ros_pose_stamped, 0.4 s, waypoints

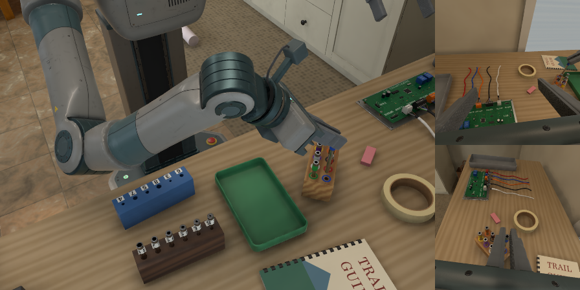R 691 81 162, 11 74 -67, 99 -15 0, 10. L 525 392 234, 82 -18 -54, -9 -98 19, 128. Camera 1023 -307 650, -62 30 -72, 48 88 -4
right_pose: {position: {x: 0.6906, y: 0.0806, z: 0.1616}, orientation: {x: -0.691, y: -0.596, z: -0.311, w: 0.266}}
right_gripper: {position: 0.0095}
left_pose: {position: {x: 0.5255, y: 0.3921, z: 0.2340}, orientation: {x: 0.877, y: 0.005, z: 0.469, w: 0.107}}
left_gripper: {position: 0.1280}

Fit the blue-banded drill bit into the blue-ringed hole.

right_pose: {position: {x: 0.6919, y: 0.0811, z: 0.1493}, orientation: {x: -0.691, y: -0.596, z: -0.312, w: 0.264}}
right_gripper: {position: 0.0000}
left_pose: {position: {x: 0.5250, y: 0.3920, z: 0.2342}, orientation: {x: 0.876, y: 0.004, z: 0.470, w: 0.107}}
